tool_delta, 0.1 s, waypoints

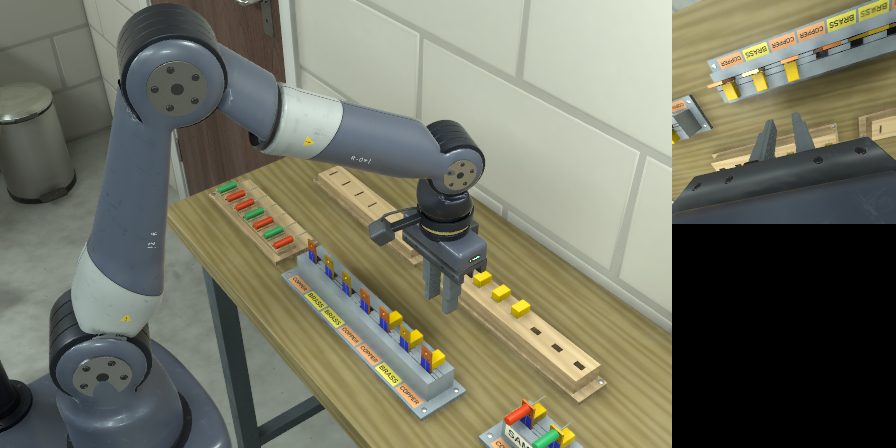R 108 746 770, 0 100 0, -57 0 82, 25. Base. Camera 827, -3 62 78, 100 4 0

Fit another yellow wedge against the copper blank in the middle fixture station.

R421460509500500500500 B500500500
